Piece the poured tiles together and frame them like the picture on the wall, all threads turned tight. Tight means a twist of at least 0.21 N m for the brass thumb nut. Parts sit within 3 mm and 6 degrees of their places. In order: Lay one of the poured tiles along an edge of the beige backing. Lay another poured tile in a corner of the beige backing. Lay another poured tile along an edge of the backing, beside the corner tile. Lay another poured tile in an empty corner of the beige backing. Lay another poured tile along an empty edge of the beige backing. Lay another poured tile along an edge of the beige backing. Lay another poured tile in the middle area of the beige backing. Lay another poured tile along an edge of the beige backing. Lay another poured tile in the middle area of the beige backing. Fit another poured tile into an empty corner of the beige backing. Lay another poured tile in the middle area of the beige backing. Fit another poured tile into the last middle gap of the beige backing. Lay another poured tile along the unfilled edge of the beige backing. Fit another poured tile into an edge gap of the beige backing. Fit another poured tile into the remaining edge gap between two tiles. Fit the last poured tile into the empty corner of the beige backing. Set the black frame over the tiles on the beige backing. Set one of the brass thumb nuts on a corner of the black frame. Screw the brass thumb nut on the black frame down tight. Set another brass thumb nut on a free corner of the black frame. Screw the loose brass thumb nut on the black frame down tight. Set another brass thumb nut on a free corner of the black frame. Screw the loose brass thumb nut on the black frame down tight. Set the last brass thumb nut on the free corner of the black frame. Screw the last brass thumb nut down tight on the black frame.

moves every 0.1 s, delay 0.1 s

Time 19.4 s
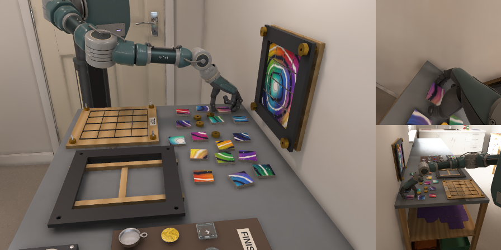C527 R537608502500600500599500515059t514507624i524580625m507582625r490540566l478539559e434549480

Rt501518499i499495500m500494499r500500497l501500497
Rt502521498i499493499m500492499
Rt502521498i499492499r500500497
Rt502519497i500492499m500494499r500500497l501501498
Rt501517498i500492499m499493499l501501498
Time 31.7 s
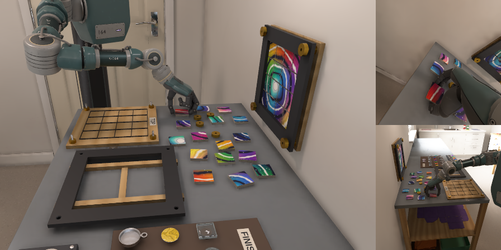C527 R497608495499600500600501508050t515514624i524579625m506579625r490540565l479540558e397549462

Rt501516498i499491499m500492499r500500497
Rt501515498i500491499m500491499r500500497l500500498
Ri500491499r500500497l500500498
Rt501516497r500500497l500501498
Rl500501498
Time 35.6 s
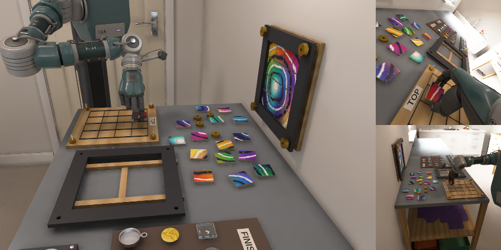C527 R463600464500600500514500401043t515518624i524576625m506576625r490543556l478542551e381551460

R500510501
R500506502t501510499i499496500m500495499
R501503502t500503500i500499500m500498500
Rt500499500i500501500m500501500
Rt500499500i500501500m500501500
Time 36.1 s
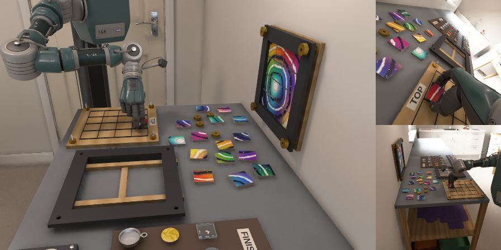C527 R463605464500600500514500401044t515517624i524577626m506576625r490543556l478542551e381553461

Rt500498500i500502500m500502500
Rt500498500i500502500m500503500
Rt500495500i500505500m500505500r500499501l500499501
Rt500496500i500504500m500503500r500500503l500498504
Rm500502500r500499504l500499503
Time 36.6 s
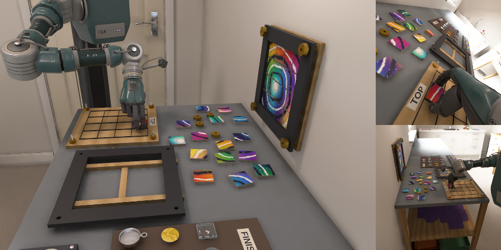C527 R463605464500600500514500401053t515513624i524581625m506581625r490543557l478541552e381553461

Rr500497505l501499505
Rr500498506l501499504
Rl501499504
Rr500501503l500500502
Rr500500502l500500502
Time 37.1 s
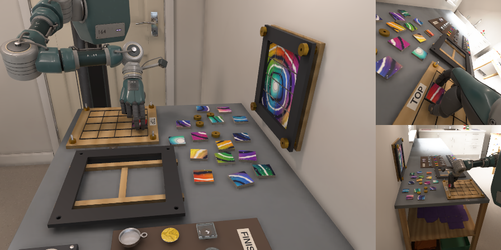C527 R463605464500600500514500401056t515511624i524582625m506582625r490541565l479539559e381553461

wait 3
R499499501
hold
R499499501
hold
hold
R501487501t500497500i500503500m500503500e501492497
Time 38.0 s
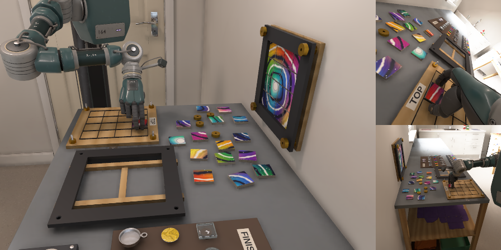C527 R463605464500600500514500401056t515511624i524582625m506582625r490540566l478539560e380553461

R505474500e505487495
R520468495499499500500e519486496
R536473490e531488498
R549484486
R555493484
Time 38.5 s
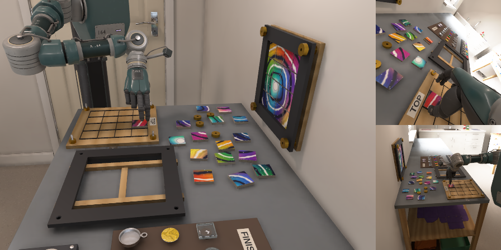C527 R470595462500600500515500401062t515508624i524585625m506585625r490540566l478539560e387548460

R557499484
R557499483
R555500484500499500500e549494515
R552500484e546492517
R542504487499499499500e537495516
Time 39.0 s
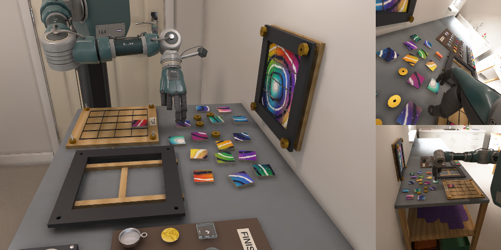C527 R498593454499600501515501401062t515508624i524585625m506585625r490540566l478539560e411546465

R530508491
R515507496
hold
hold
R500500501
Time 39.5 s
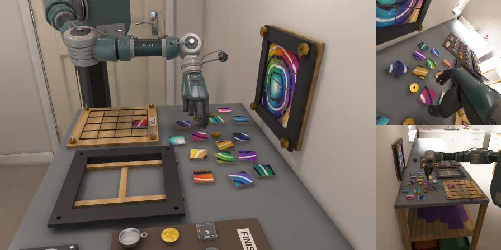C527 R511595450500600500516500401062t515508624i524585625m506585625r490540566l478539560e423545471

hold
hold
R502512502
R503524502
R503530501
